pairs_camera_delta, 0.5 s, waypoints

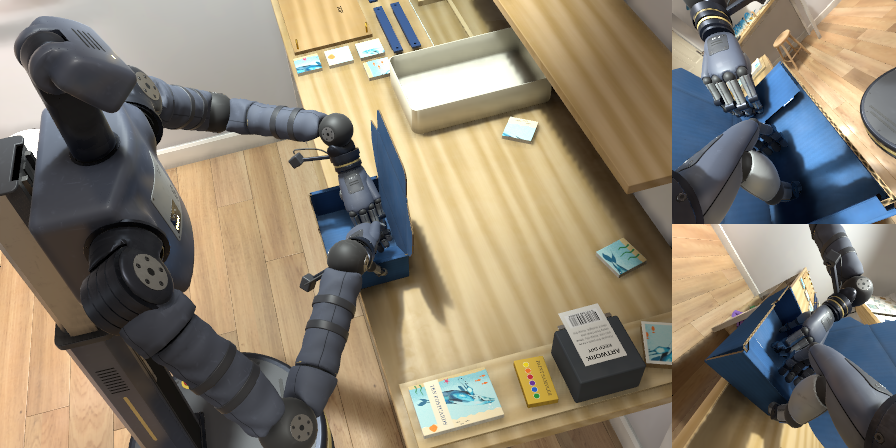R 86 72 1515, 52 42 74, -24 -77 60, 39, tips 14 16 125, 21 73 126, 4 69 125, -12 70 122, -28 70 109. L 55 3 1633, 22 63 75, -25 -71 66, 54, tips 15 -12 125, 21 -82 125, 4 -82 125, -13 -82 121, -27 -84 109. Base. Camera 2030, -13 -65 -75

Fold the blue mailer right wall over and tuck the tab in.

R: position x=+9 y=+17 z=+15 rotation rx=-3.4 ry=+3.5 rz=-0.1 grip=-14 thumb thumb_x=+1 thumb_y=+10 thumb_z=-1 index index_x=+0 index_y=-6 index_z=-1 middle middle_x=+0 middle_y=-2 middle_z=+0 ring ring_x=+0 ring_y=-5 ring_z=+0 little little_x=+0 little_y=-3 little_z=+0 | L: position x=+2 y=+7 z=+9 rotation rx=+0.0 ry=-0.4 rz=+0.2 grip=+5 thumb thumb_x=+1 thumb_y=+2 thumb_z=+0 index index_x=+0 index_y=-6 index_z=+0 middle middle_x=+0 middle_y=+0 middle_z=+0 ring ring_x=+0 ring_y=+0 ring_z=+0 little little_x=+0 little_y=+0 little_z=+0 | base forward=+0 left=+0 turn_left=+0.0
